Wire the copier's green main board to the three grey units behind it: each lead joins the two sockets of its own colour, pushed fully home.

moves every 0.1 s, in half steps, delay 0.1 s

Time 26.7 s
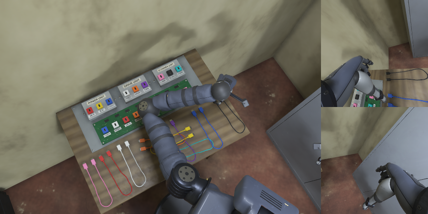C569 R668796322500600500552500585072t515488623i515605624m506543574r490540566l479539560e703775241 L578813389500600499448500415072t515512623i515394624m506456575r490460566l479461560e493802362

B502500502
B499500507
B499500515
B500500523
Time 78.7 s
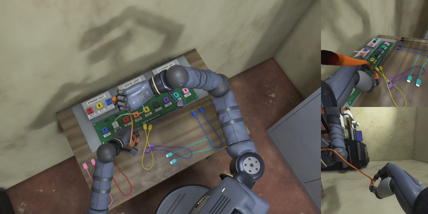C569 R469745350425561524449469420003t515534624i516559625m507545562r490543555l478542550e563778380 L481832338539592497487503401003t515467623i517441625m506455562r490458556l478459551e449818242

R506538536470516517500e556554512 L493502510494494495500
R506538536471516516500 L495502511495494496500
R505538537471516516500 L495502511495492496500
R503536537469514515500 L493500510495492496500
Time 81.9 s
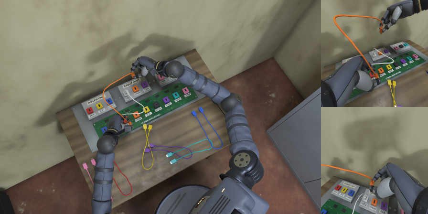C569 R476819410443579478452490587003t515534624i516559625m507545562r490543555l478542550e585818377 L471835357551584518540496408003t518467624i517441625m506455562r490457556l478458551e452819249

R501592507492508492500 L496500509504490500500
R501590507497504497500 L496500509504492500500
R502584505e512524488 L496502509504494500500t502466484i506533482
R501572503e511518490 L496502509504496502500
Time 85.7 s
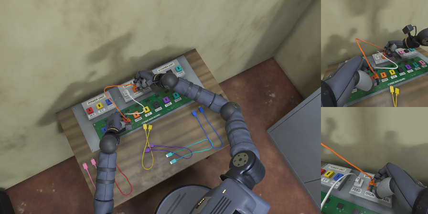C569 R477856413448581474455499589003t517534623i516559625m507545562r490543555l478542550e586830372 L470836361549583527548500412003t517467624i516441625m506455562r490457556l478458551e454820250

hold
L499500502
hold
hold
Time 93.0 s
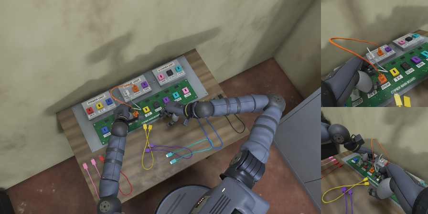C569 R511834361467589470424493565014t515526625i515567625m506543574r490540566l479539560e625807371 L472853376533593517536504407015t515474624i515431626m507456572r490460566l478461559e458806264

R460504478514476498500 L487424470506534507500i500502500m500500502
R461504478516476498500 L499436453508534508500
R463504479518478499500 L509456436509534509500i500501500
R461504478518478499500 L515478417509534509500
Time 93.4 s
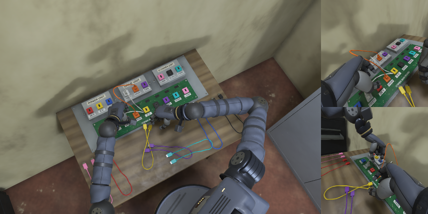C569 R502835356474593475413488547014t515526625i515567625m506543574r490540566l479539560e611818373 L469837369531594513512510401014t515474624i515433626m507457574r490460566l478461559e452800258

R461504478520478500500 L519494403511532509500
R461504478520478500500 L515502404513530510500
R463504479521480498500 L507504411513530510500
R463504479520480500500 L492506429515530511500e481518430
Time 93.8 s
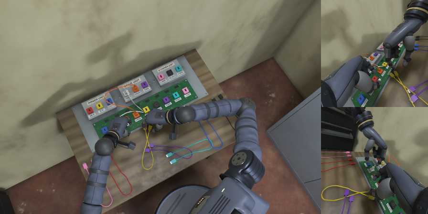C569 R494836352478596485406483530014t515526625i515567625m506543574r490540566l479539560e600823374 L472834349527595515487519403014t515474624i515433626m507456574r490460566l478461560e443804241

R463506479522480501500 L476508446516528514500
R462506477522482501500 L463510460518526514500
R462504477522482501500 L453510468518526514500
R463504479524482500500 L449512471519524517500
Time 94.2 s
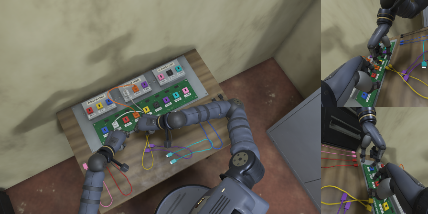C569 R486838347480598498403480512014t515526625i515567625m506543574r490540566l479539560e588826374 L467835336520595522464528411014t515474624i515433626m507456574r490460566l478461560e440808227

R464506477524482500500 L449512473520522520500
R464506477523482502500 L451510472522522521500
R464506477523484502500 L451508472521520522500
R464506477523486502500 L451510472520516524500
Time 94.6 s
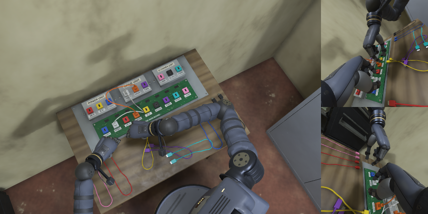C569 R477839343479597513402479494014t515526625i515567625m506543574r490540566l479539560e577827372 L456837330512593534445535424014t515474624i515433626m507456574r490460566l478461560e441813220

R464506477526486501500 L451510472522514525500
R464506477526484501500 L449512471522514525500e501506463
R462506477524484500500 L451512472519512526500e502506466
R464506477526486501500 L451510472518510528500
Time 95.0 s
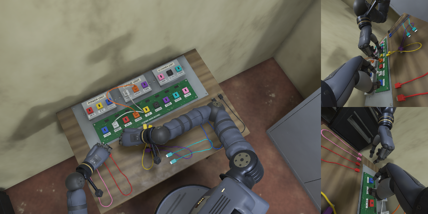C569 R469840338476592529404481479014t515526625i515567625m506543574r490540566l479539560e567828370 L444839324499588548430534437014t515474624i515433626m507456574r490460566l478461560e441816212

R464506477526488501500 L453510473517508530500
R464506477525488502500 L453510473517508530500
R464508477526488501500 L453512473517506530500
R464508477526488501500 L455518473517504531500
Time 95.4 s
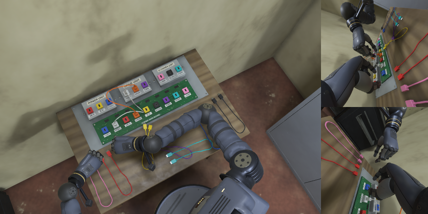C569 R461841334471585544407486466014t515526625i515567625m506543574r490540566l479539560e557827367 L433841319484578560420525446014t515474624i515433626m507456574r490460566l478461560e443819205

R466510478526488501500 L460528476516504533500
R467520481526490501500 L469544482514502533500
R471530483526490501500 L477556488510502531500e515522476
R476544485522492501500 L484564491508502526500e516524483
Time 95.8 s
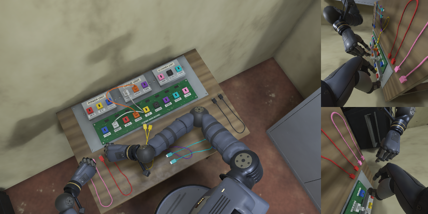C569 R452844330467574558410494456014t515526625i515567625m506543574r490540566l479539560e549827363 L424847314468565569414511451014t515474624i515433626m507456574r490460566l478461560e446823198

R481550489515494500500 L488562492507500518500
R488542492 L494548495504500511500
R494526495502498501500 L497528497
R497512497 L500512500
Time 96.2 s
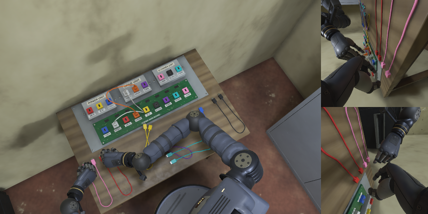C569 R448853327464567565412500452014t515526625i515567625m506543574r490540566l479539560e546830359 L420860312460556573412500452014t515474624i515433626m507456574r490460566l478461560e449829196

R500504500 L500504500
hold
hold
hold
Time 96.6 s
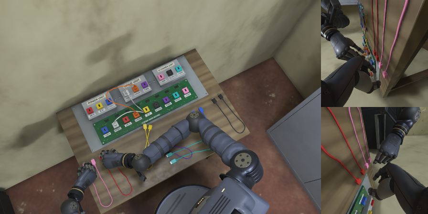C569 R447855327464567565413500451014t515526625i515567625m506543574r490540566l479539560e547831359 L420861312460556573413500452014t515474624i515433626m507456574r490460566l478461560e450830196

L502506501
L501516503
L501526503500498500500
L502532501
L500528500
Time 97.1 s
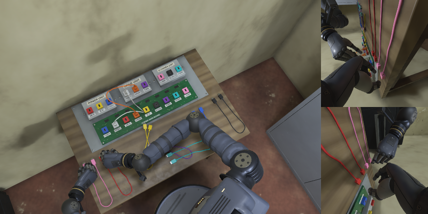C569 R447855327464567565413500451014t515526625i515567625m506543574r490540566l479539560e547831359 L420865312460556573413500451014t515474624i515433626m507456574r490460566l478461560e451831196

L500518500
L500508500
hold
L500500500
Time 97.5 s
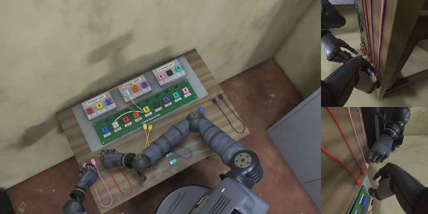C569 R447855327464567565413500451014t515526625i515567625m506543574r490540566l479539560e547831359 L420869312459556572413500451014t515474624i515433626m507456574r490460566l478461560e452833197

Lt500496500i500505500
Lt500495500
Li500506500
Lt500496500i501506500
Lt500496500i501506500
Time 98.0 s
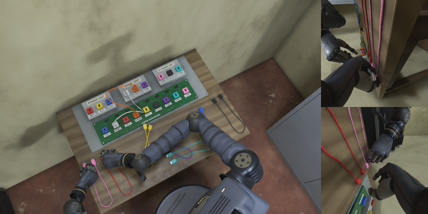C569 R447855327464567565413500451014t515526625i515567625m506543574r490540566l479539560e547831359 L420869312459556572413500451007t515469624i515438626m507456574r490460566l478461560e452833197

Lt500499499i500503499
Lt501486495i502514494m500500499r500500499l501500499
Lt503473489i505526487m500500497r500500497l501500497
Lt505464483i507533482
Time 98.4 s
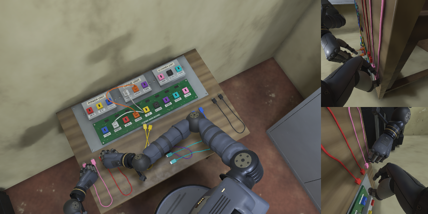C569 R448855327464567565413500451014t515526625i515567625m506543574r490540566l479539560e547831359 L420869312459556572413500451005t515469624i516441625m507456574r490460566l479461559e452833197

Lm500500497r500500497l501500497
Lt505466484m500500497r500500497l501500498
Lm500500497l500500498
Lm500500497r500500497l500500498
hold
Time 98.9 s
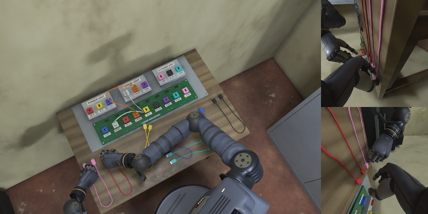C569 R447855327464567565413500451014t515526625i515567625m506543574r490540566l479539560e547831359 L420869312459556572413500451003t515467624i516442625m507456569r490460561l479461555e452833197

L500494500m500500497r500499497l500499498
R498500499 L500486500
R489502495 L494478495m500500497l500499498
R477506488 L484472491
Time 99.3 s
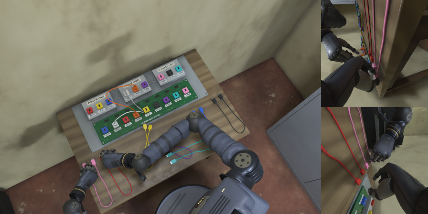C569 R447855327464567565413500452014t515526625i515567625m506543574r490540566l479539560e546831359 L420867312459556572413500451003t515467624i516442625m507456565r490460558l479460553e452833197

R460514476 L470474484m500499498r500499499l500499499
R446518469e453498464 L456478476e490482493
R440520467 L450484474e489482495
R446518469 L454488475r499499499
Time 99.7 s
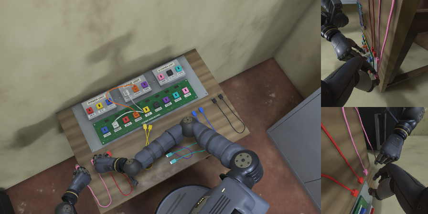C569 R437858322464567565412500452014t515526625i515567625m506543574r490540566l479539560e539831353 L412862308459556572413500451003t515467624i516442625m507455563r490459557l478459551e450829196

R460514476 L469490482
R475508487 L481492489
R490502493 L491498496
R498500499 L498500499
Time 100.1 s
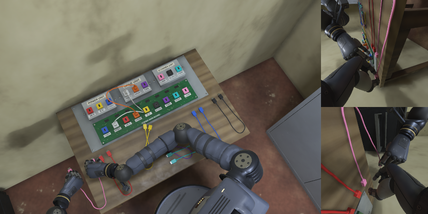C569 R429861317464567565412500452014t515526625i515567625m506543574r490540566l479539560e532831345 L406860304459556572413500451003t515467624i516442625m507455563r490458556l478459551e448828196

hold
hold
hold
hold
R500508500500504500500
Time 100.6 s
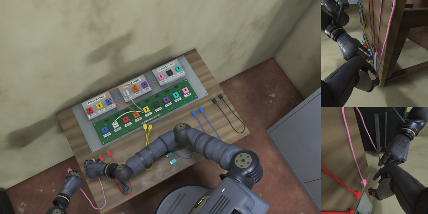C569 R429861317464567565413500452014t515526625i515567625m506543574r490540566l479539560e532831345 L406860304459556572413500451003t515467624i516442625m507455563r490458556l478459551e448828196

R500518500501508498500
R500526500501512498500
R499532502500512500500
R500528500500508500500
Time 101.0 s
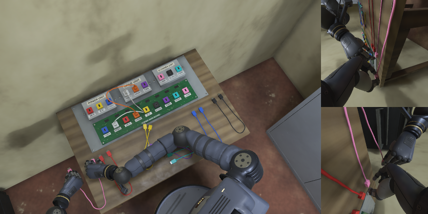C569 R429866317469567567409501458014t515526625i515567625m506543574r490540566l479539560e531833342 L406860304459556572413500451003t515467624i516442625m507455563r490458556l478459551e448828196

R502518501
R502510501
hold
hold
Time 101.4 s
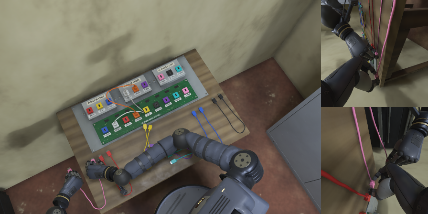C569 R429869318470567568408501460014t515526625i515567625m506543574r490540566l479539560e531835340 L406860304459556572413500451003t515467624i516442625m507455563r490458556l478459551e448828196

Rt500505500i500496500
Rt500506500
Rt500506500i500495500
Rt500506500i500495500
Rt500505500i500495500
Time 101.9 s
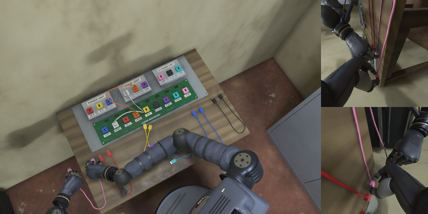C569 R429869318470567568408501460007t515531625i515563625m506543574r490540566l479539560e531835340 L406860304459556572413500451003t515467624i516442625m507455563r490458556l478459551e448828196

Rt501506498i501494498
Rt502519493i503482493m500500498r500500498l500501498
Rt504531485i506470485m500500497r500500497l501500497
Rt505535483i507467483m500500497l501500497
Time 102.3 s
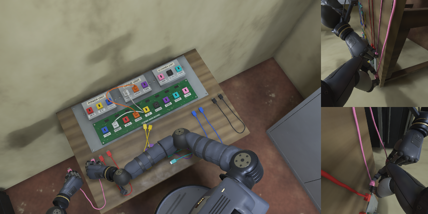C569 R429869318470567568408501460003t515534625i515561625m506543573r490540565l479539559e531835340 L406860304459556572413500451003t515467624i516442625m507455563r490458556l478459551e448828196

Rt504534483m500500497r500500497l501500497
Rm500500497r500500497
Ri507467482m500500497l500500498
Rm500500497r500500497l500500498
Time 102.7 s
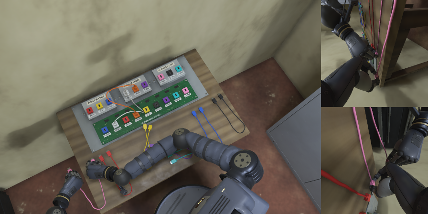C569 R429869318470567568408501460002t515536624i515561625m506544570r490540562l479539556e531835340 L406860304459556572413500451003t515467624i516442625m507455563r490458556l478459551e448828196

L500498500
R500492500m500500497r500501497l500501498 L500492500
R501484498 L503484499
R508470497i507466482m500500497l500501498 L511472496
